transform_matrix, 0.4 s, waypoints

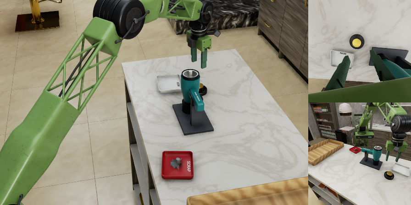R 1068 131 153, 4 -1 -100, -21 -98 1, 56. Base. Camera -140 -896 1057, 56 60 -57, 72 -69 -3
matrix: 0.976 -0.214 0.038 1.068 -0.213 -0.977 -0.014 0.131 0.040 0.006 -0.999 0.153; gripper: 0.056
base: 0.000 0.000 0.000

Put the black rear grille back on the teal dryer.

matrix: 0.979 -0.206 0.002 1.083 -0.206 -0.979 -0.006 0.140 0.004 0.005 -1.000 0.032
